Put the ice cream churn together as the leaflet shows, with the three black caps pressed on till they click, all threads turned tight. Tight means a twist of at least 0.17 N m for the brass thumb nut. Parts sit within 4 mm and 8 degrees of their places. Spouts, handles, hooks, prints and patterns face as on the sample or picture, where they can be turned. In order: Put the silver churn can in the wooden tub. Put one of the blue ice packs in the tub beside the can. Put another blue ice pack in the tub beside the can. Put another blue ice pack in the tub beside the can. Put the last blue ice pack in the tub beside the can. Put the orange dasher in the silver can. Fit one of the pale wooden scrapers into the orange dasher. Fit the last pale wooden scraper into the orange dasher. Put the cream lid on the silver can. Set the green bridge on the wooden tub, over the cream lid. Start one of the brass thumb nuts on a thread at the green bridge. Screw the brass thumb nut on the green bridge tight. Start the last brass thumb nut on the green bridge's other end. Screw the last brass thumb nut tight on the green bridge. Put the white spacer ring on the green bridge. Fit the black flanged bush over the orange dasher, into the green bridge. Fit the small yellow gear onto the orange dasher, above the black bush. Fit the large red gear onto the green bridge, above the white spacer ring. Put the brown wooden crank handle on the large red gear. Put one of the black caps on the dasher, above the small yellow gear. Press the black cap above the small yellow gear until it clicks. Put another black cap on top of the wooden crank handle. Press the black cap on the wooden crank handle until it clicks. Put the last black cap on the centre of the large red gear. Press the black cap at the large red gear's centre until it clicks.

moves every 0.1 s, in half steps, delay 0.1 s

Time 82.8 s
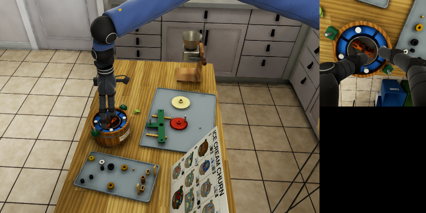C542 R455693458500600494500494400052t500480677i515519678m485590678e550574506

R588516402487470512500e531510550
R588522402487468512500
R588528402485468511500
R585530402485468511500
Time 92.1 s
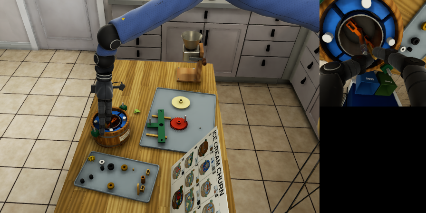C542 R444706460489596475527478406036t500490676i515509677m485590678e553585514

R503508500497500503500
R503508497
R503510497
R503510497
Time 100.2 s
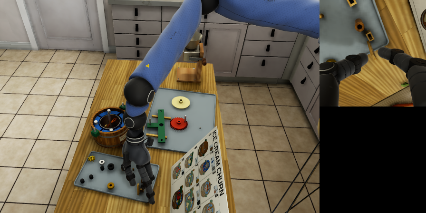C542 R482718390499595470572480433052t500480677i515519678m485590678e542591495

hold
Ri500491499
hold
Rt500503500i500497500
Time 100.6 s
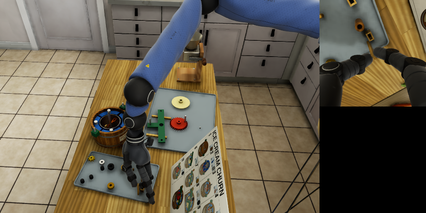C542 R482718390499595470572480433039t500489676i515510677m485590678e542591495

Rt500504500i500496499
Rt500505499i500494498
Rt500505498i500493497
Rt500504497i500492496
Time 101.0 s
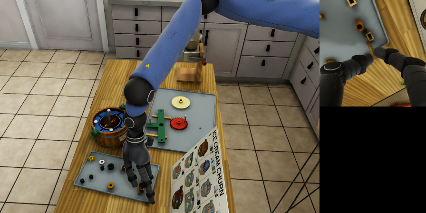C542 R482718390499595470572480433037t500490676i515510678m485590678e542591495

Ri500491495
hold
hold
R503480497
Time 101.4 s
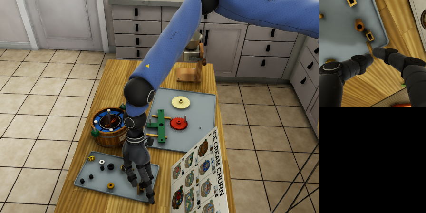C542 R482718390499595470572480433037t500490675i515508676m485590678e542591495

R500462500
R493450520500494500500e508464512
R487450547500484500500
R481452573500458500500
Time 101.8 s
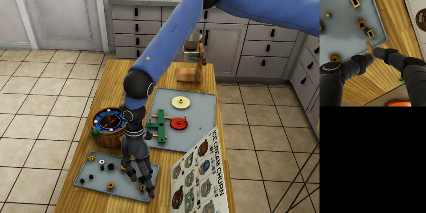C542 R481711393500595470574480435037t500490675i515508676m485590678e543586497

R478460586500430500500
R476466584500416500500e493432465
R478470576500412500500
R479470571502410501500
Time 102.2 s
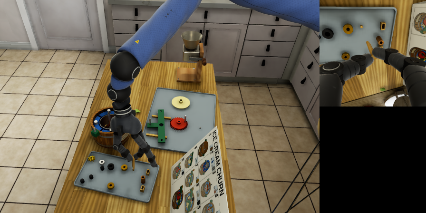C542 R477703410514595473596480479037t500490675i515508676m485590678e545574496

R482472571502410501500
R482470574502410501500
R481472575502408501500
R479474571503414500500
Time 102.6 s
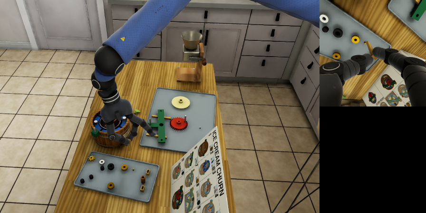C542 R473698427527595486589481541037t500490675i515508676m485590678e541560481

R480476561503422500500
R481478557503426503500e487488432
R481480557503426503500e488508461
R483482561502426501500e488516477
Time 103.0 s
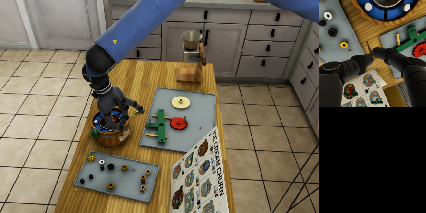C542 R468693441529596503552481583037t500490675i515508676m485590678e540550464

R477482564503422500500e493514484
R476484566503418500500e497512495
R469484571502416501500e497508503
R459486583503416503500e499512517
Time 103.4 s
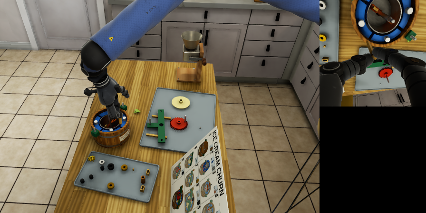C542 R463690455523596519499481598037t500490675i515508676m485590678e539551463

R454498579503434503500e496526520
R456516562502462501500e487550512
R469532537502484501500e481564507
R486536514e482562509
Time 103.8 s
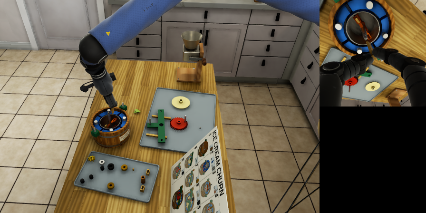C542 R453691471513596526461481590037t500490675i515508676m485590678e539554468

R498528499e488550511
R504514495502500501500
R505504497
R503498497
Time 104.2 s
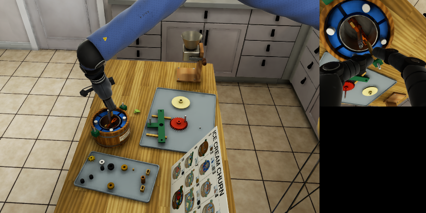C542 R452697472513595527460480589037t500490675i515508676m485590678e538562471

hold
hold
hold
R506502500495504503500
R513506500489508509500e515516563
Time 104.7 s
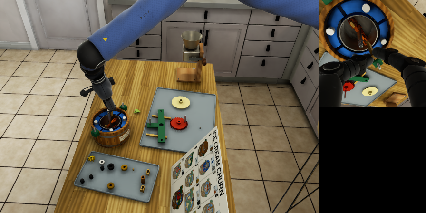C542 R452697472513595527460480589037t500490675i515508676m485590678e538562471

R520510507483512514500e530522604
R522510511479514516500e540524617
R521510510479514516500e540518602
R517510504483512514500e534516578
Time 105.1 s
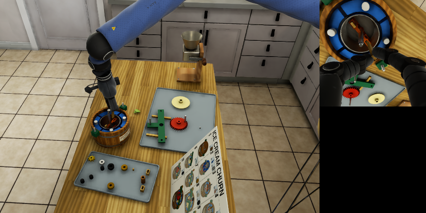C542 R455699473506599516468486594036t500490675i515508676m485590678e544563490

R511506496491508508500e518518544
R504504495e504520517
R500502494e496516499
Re497510497
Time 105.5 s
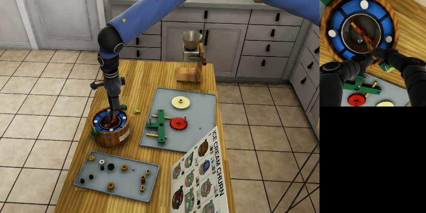C542 R456701473500600508475492596036t500490675i515508676m485590678e549565500

hold
hold
R504498498
hold
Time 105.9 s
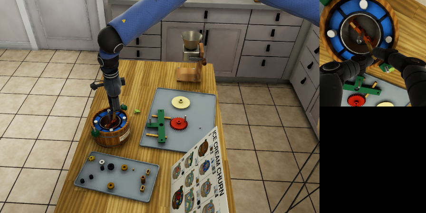C542 R457702474500600508475492596036t500490675i515508676m485590678e549565501

hold
hold
hold
R501496496
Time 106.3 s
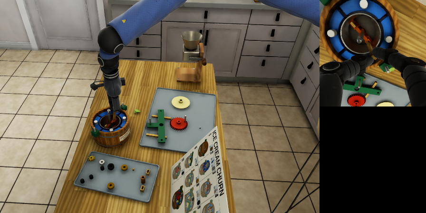C542 R457702473500600508475492596036t500490675i515508676m485590678e549565501

hold
hold
hold
R503500500
R503502503497500500500
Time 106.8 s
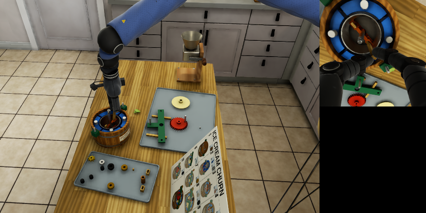C542 R456702473500600508475492596036t500490675i515508676m485590678e549565500

R503502503
R503500503
R504500501
hold
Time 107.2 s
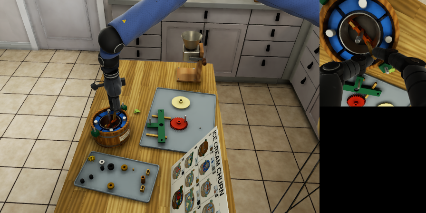C542 R457703474500600507475493597036t500490675i515508676m485590678e549566502

R504498498
hold
hold
hold
